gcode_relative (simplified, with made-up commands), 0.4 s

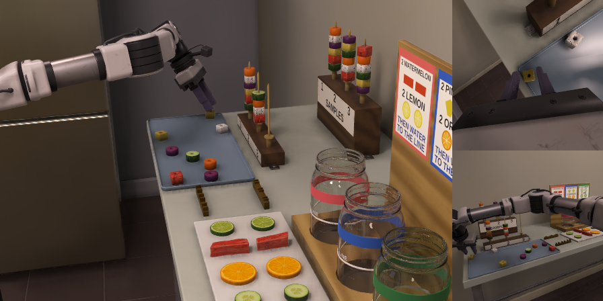R 686 490 45, 50 -7 -86, -15 -99 0, 36. Base. Camera 839 -1265 643, -6 92 -39, 100 5 -4

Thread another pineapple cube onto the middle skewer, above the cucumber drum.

G91 G1 X-0.3 Y0.6 Z-13.1 A0.0 B0.0 C0.3 S20.3
